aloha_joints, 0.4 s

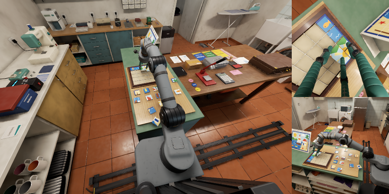R joints 6 -10 57 40 -19 67 73, 839 38 68, 44 3 -90, 90 6 44, 57. Torso joints 700. Base. Head -10 52. Camera 14 156 647, 60 -11 -79, -18 -98 0
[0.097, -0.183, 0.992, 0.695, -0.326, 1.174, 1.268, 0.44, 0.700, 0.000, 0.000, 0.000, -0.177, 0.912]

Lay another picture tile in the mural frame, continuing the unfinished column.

[0.096, -0.183, 1.011, 0.703, -0.326, 1.155, 1.274, 0.52, 0.700, 0.000, 0.000, 0.000, -0.178, 0.912]
